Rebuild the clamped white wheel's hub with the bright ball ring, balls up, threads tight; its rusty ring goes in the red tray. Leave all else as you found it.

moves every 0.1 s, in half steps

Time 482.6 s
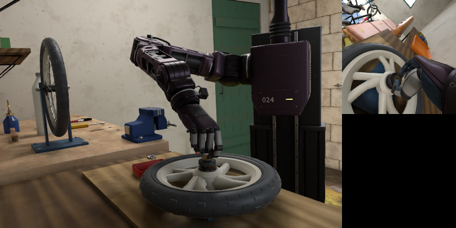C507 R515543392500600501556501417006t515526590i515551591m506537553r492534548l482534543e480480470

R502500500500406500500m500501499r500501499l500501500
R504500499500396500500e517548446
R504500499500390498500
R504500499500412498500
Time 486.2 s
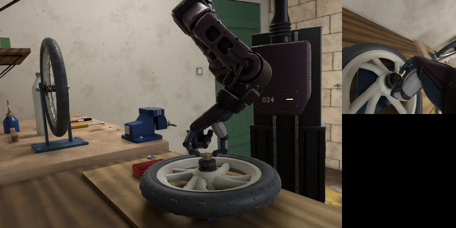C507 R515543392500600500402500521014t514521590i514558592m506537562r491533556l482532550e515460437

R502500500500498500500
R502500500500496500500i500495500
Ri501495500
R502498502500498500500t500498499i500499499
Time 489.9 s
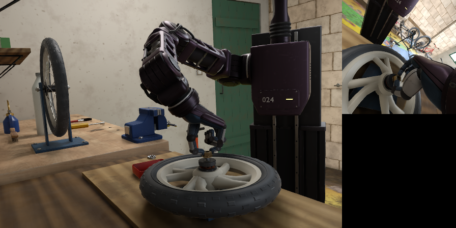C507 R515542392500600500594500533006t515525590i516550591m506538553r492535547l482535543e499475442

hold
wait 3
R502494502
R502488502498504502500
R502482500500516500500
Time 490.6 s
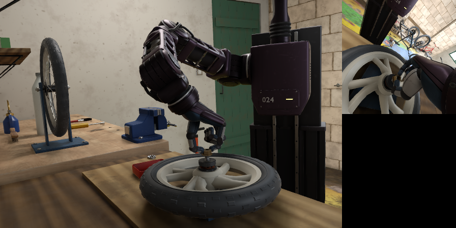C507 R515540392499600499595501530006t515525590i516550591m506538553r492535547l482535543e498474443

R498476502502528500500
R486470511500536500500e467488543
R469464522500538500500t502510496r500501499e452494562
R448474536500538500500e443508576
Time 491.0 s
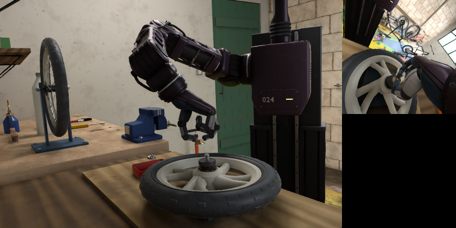C507 R510534395500600500600500505006t515525591i516550591m506538553r492535547l482535543e492472451

R429486547500538500500e440520586
R418496554500538500500e444532592
R415498556500538500500e449540591
R417498556500538500500e463528586
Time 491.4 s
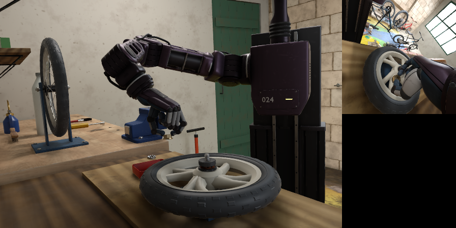C507 R492533406500600500597500477006t516525591i516550591m506538553r492536547l482535543e480478470

R419498555500536500500e475514576
R419498555500536500500e482510570
R416502554500538500500e487508565
R420518551500538500500e488522559
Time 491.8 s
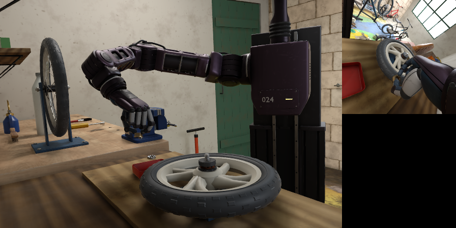C507 R474534417501600499587499451006t516525591i516550591m506538553r492536547l482535543e476480486

R425536548502536502500e489538551
R438560542502536502500e492542546
R455578531500538502500e495542542
R464588525500538502500e496544533
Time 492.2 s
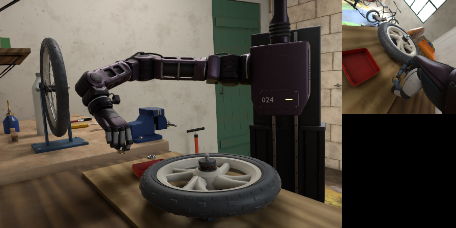C507 R462545425500600500573500431006t516525591i516550591m506538553r492536547l482535543e474489496

R467586522500538500500e497546529
R471576520500538500500
R479562516498536502500
R486544511498522502500
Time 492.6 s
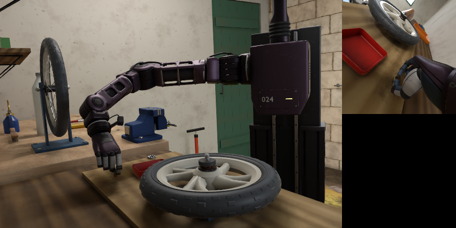C507 R455563429500600500549500413006t516526591i516550591m506538553r492536547l482535543e474496501

R491528508
R496516503
R502510502t500510495i501492497
hold
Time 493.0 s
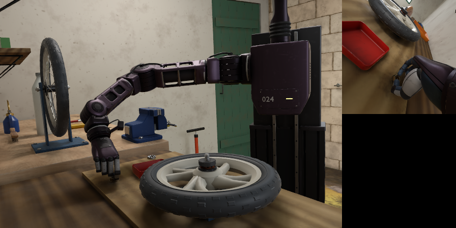C507 R454566430500600499548499412006t516526590i516551591m506538553r492536547l482535543e474498501

hold
R502506500502500500500
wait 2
Rt500507497i500494498
R502506500500502500500t500502499i500498499
R502502500t500499500i500501500
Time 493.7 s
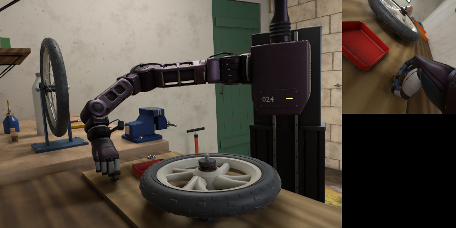C507 R454566430500600499547499412006t515525590i516551591m506538553r492536547l482535543e474498501

R502496500t500497500i500503500
R502488500t500494500i500505500
R504476499500502500500t498487501i498516500m500499504r500500503l500500502
R513460494500516500500m500500505r500499503l500499503
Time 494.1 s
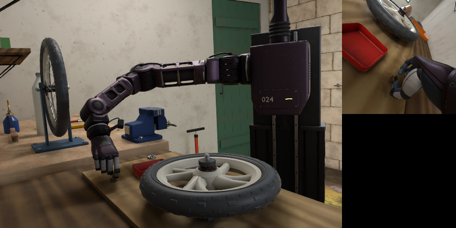C507 R454564430500600500547500412013t515521590i516555591m506538553r492536547l482535543e474497502

R524448487500530500500t498493500i498510500m500500505r500498506l500498505
R531432482500536500500m500500505r500499504l500499503
R537420479500538500500m500499504r500500503l500500502
R540414476500540500500i499500500m499499503r500500502l501500501e506472521
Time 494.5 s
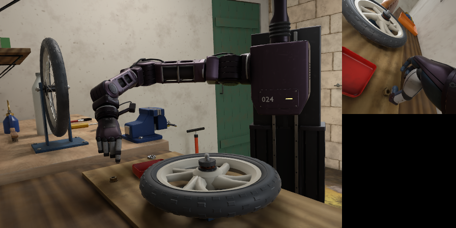C507 R460550426500600500524500403027t513512591i514567591m506537560r492534553l482533548e475493509

R544414474500540500500r500500503l501500502e504472511
R557426465500538500500m500500501r500500502e502472500
R569446457500540498500r500500501e500468480
R579470451502540498500
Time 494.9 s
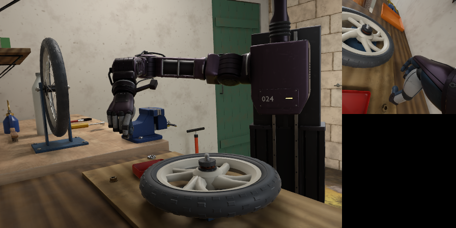C507 R471535419499600500495500400027t513512591i513567591m505536562r492534555l482533550e475486509

R584486446502540500500
R587496443500540500500
R590500445498540498500
R588500445498540498500
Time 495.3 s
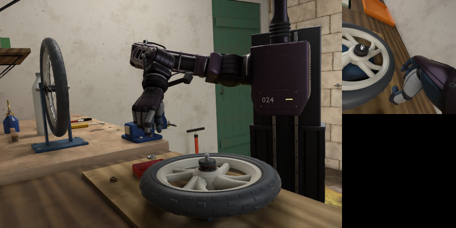C507 R489533408499600500467500406027t513512591i513567591m505536562r492534555l482533550e476478494

R588500445500540500500
R586502448500540500500e532464386
R580502451500538498500e543468389
R568508459498538498500e547474402
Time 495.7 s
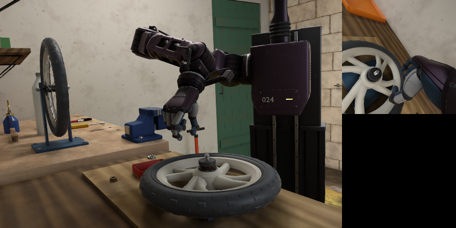C507 R507533397500600500441500419027t513512591i513567591m505536562r492534555l482533550e482471470

R553518468498538500500e551476413
R531522482500524500500e535488445
R517520493e515500473
R506512499
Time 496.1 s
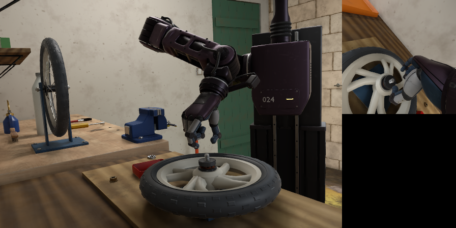C507 R514538392500600500428500431027t513512591i513567591m505536562r492534555l482533550e490468457

hold
R502500500
hold
hold
R502500502
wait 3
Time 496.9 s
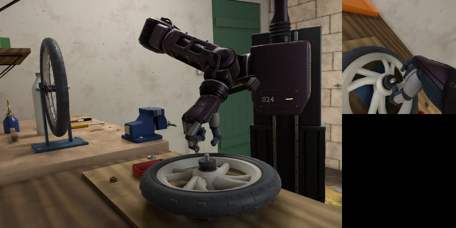C507 R514539392500600500428500431027t513512591i513567591m505536562r492534555l482533550e490469457

R504512499
R504524499
R502532500
R502534502
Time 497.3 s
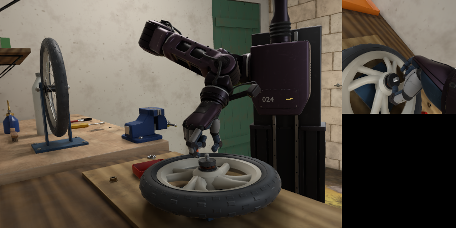C507 R514543392500600500428500431027t513512591i513567591m505536562r492534555l482533550e490471455

R502528502
R504520501500508500500e508504486
R504510501500546500500e545470457
R504502501500588500500e587442429
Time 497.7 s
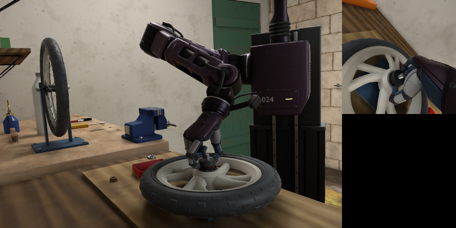C507 R514548392501600500424501435027t513512591i513567591m505536562r492534555l482533550e493471450

R504498499500610502500e612438421
R504496499500612502500e598468433
R502496502500612502500e579494445
R502496502500606502500e569504453
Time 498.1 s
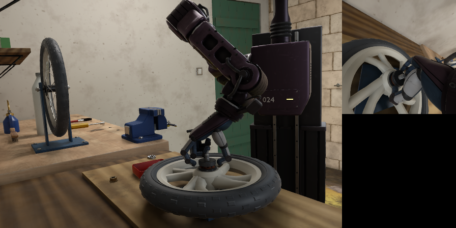C507 R514548392500600500402501517027t513512591i513567591m505537562r492534555l482533550e513464436

R506496499500568502500e548502471
hold
R502498502500504500500m499500500
hold
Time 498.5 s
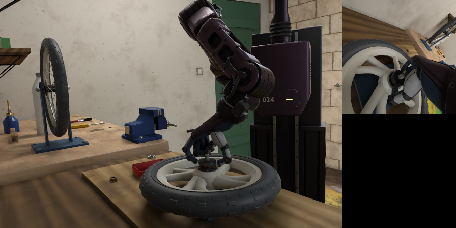C507 R515548392500600499411500546027t513512591i513567591m505537563r492534555l482533550e518464433

hold
hold
Rt501510500i501488500m501500500
R502500502500498500500t500506500i500497499
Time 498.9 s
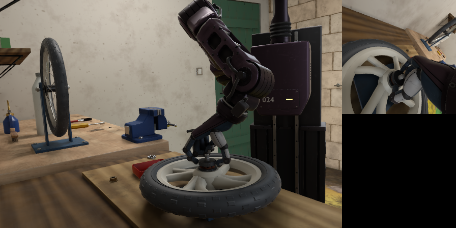C507 R515548392500600500411500546021t513516591i514562592m505537563r492534555l482533550e518464433

R502500502500496500500t500508499i501493498m501500498r500500499l500500499
R502498500500496500500t501512496i502490495m500500497r500500497l500500498
R502498500500496500500
R500498502500494500500t502512496i502488496m500500497l501500498
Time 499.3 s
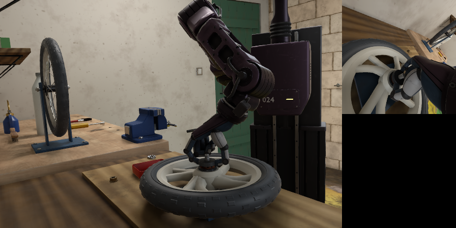C507 R515548392500600500410500543018t513518590i514561590m505537560r492534553l482533548e518464433

R500498500500478500500t502514496i502487496r500500498l501500498
R500498500500458500500t501516495i502486495m500500497r500500498
R500498500500450500500t501517494i503485494r500500498l500500498
R500498500500448502500t500519493i503483493m500500497r499500498l500500498
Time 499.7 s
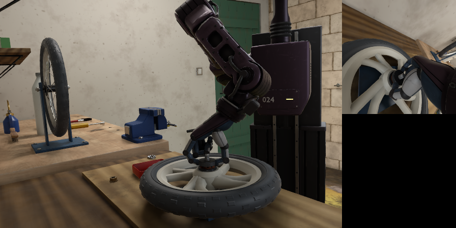C507 R515548392500600500402500520017t516519590i514560590m505537558r492534551l483533546e516461435

R500498500500448502500r499500498e475490521
R502498500500448500500m500500497r500500498l500501498
R502498500502448498500e454506529
R502498500502450500500
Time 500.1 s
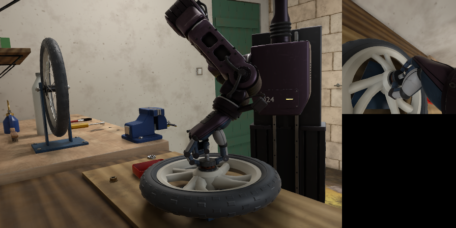C507 R515548392500600500402500478017t517519591i514560591m505537555r492534548l482534543e510460440

R502500500500468500500m500500498r500501499l500501499
hold
R502498500500498500500t498517493i503484493m500501498
Rt498513495i502487495r499501499
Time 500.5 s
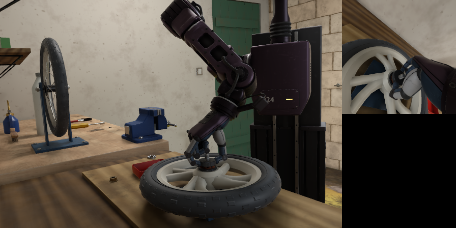C507 R515548392500600500405500468017t515519591i514560591m505538553r492535547l482535543e507460442

R500500502500492500500t498512496i502489496
R500500502500458500500t499510497i502490497e460510528
R502500502500420500500r500501500e417538558
R502500502500400498500e395566580
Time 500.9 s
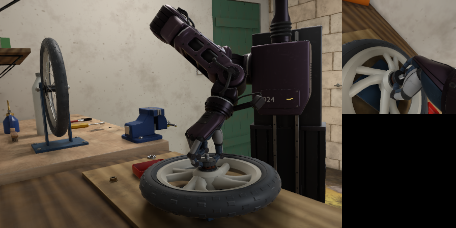C507 R515548392500600500424500435018t513519591i514560591m505538552r491536547l482535543e499463448

R502500500500396498500e400576589
R502500500500398500500e422570585
R502500500498400500500
R502500500500408500500t500510497i501491497
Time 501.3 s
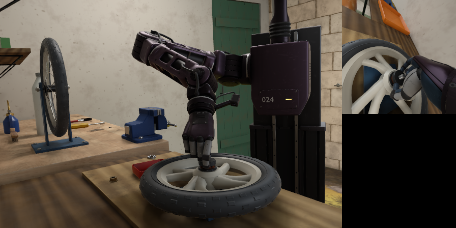C507 R514548392500600501488501401018t513519591i515560591m505538552r491536547l482535543e483476465

R502500502500418500500
R502500500500424498500t500509497e497492515
R502500500500430498500i501491497e488524512
R504500499498434500500e480562512
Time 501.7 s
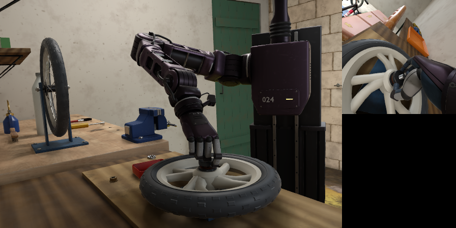C507 R515548392500600501534501406018t513518591i514560591m505538552r491536547l482535543e481476469

R504500499500432500500e481584506
R502500500500418500500
R504500499500404500500
R504500499500398500500
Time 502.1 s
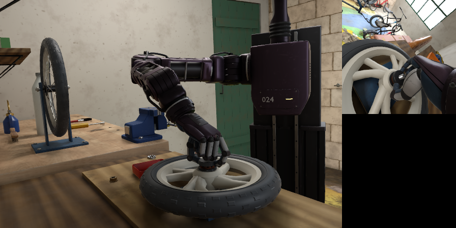C507 R515548392499600500586501449018t513518590i514560591m505538552r491536547l482535543e479492466

R504500499500398500500
R506500501500412500500
R506500501500430500500
R506500501500436502500
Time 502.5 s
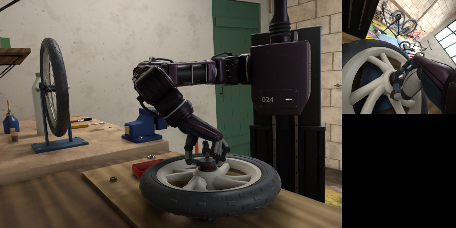C507 R515548392501600499600499506018t513518590i514560591m505538552r491536547l482535543e485497454

R504498501500454502500e537432448
R504498501501478504500
hold
hold
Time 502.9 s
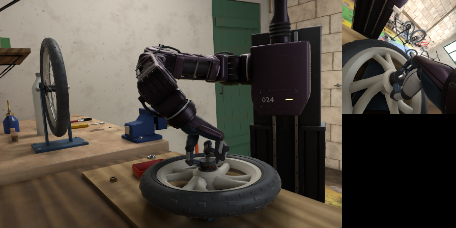C507 R515548392501600499598499521018t513518591i514560591m505538552r491536547l482535543e490489448

Rt501509497i501493498
Rt500504499i500496499
R504498501500508502500t500499500i500500501
R504500501500544502500t500497500i500502500
R502500502500582502500t499496500i499504500
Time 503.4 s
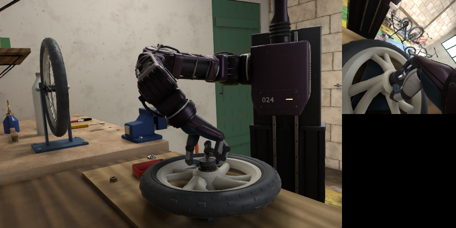C507 R515548392500600500600500508021t513516591i514561592m505538552r491536547l482535543e488488451

R500500502500600500500
R500498502500606500500
R500498500500604500500
R502498500498598500500
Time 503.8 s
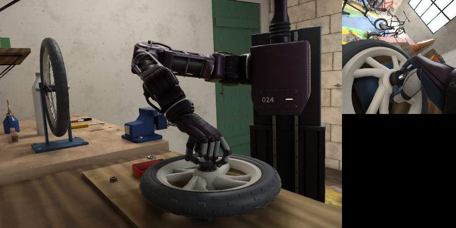C507 R515548392499600501579501439025t513513591i513564592m505538552r491536547l482535543e481482464

R504498501498578500500
R504498501498554500500i500501500m500499504r500498502l500499503
R502498500500542500500r500498503e530436486
R500500502500538500500r500498503e532446484
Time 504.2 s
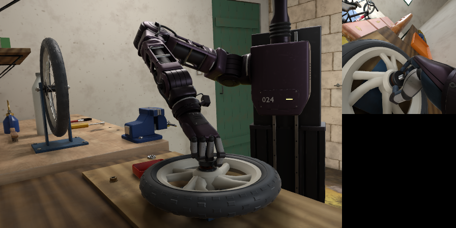C507 R515547392499600500547500412025t513513591i513565592m505538553r492535548l482534544e486468465

R503500504500538500500m500500503e523464490
R505502505502544500500m500500504r500500501l500500501e497502505
R505504503502556500500m500500504r500500501e470546516
R502502502500568500500m500499504e462574515
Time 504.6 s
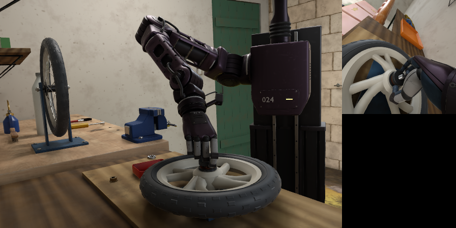C507 R515547392500600501512501401026t513513591i513565592m505538556r492534551l481534546e486467465

R500502502498578502500m500499504
R500504502498592502500m500499504r500501501
R504502499500602502500m500499503
R504500499500606502500e544494427
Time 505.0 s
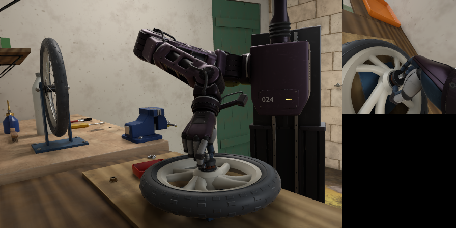C507 R514547392501600500450501413025t513513591i513565592m505537560r492534552l481534546e486475460

R504500501500606502500e570460418
R504500501500604502500e593438418
R502498502502606502500m500499500e608438421
R502496502502604502500e592466434
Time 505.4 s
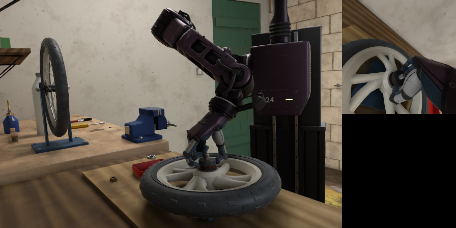C507 R514548392501600500404501473025t513513591i513565592m505536561r492535552l481534546e503465443

R504496501500604502500m500499499e575492446
R505498503502606502500e570504451
R506498501502582500500m501499498e558502463
R508498499502542500500t501500500m501500498
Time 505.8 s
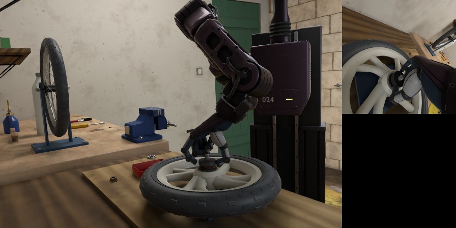C507 R514548392500600499409500541025t512513591i513565592m505536561r492535552l481534546e517464434

R506498501m501500497
Rm500500497
Rm500500497
Rt501505500i501495500m499500503r500499504l501499504
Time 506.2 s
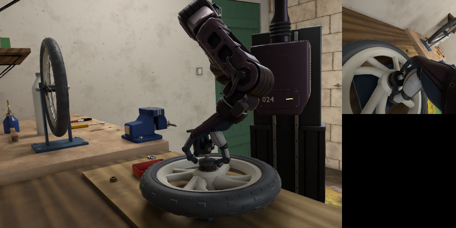C507 R514547392500600500411500546025t513513591i513565592m506536558r492535552l481534546e518464433

R504500499500498500500
R504500499502496500500i500495500
R502502500502496500500t500499499i500499499
Rt499502499i500497499m500501500r500500499l500500499
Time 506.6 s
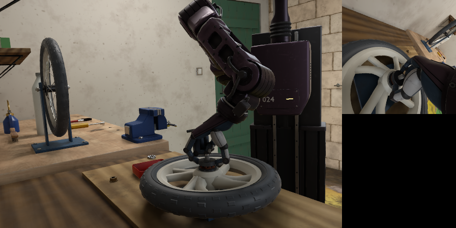C507 R515547392499600500410499544020t514516591i514561592m505536561r492534556l482533550e518464433

R502500502500498500500t500504499i501494498m500500497r500500497l500500498
R502500502500474500500t500506499
R502500500500436500500t500504499i500496499l501500498
R502498500500408500500t500506499i501494499m500500497r500500498l501500498e466476535
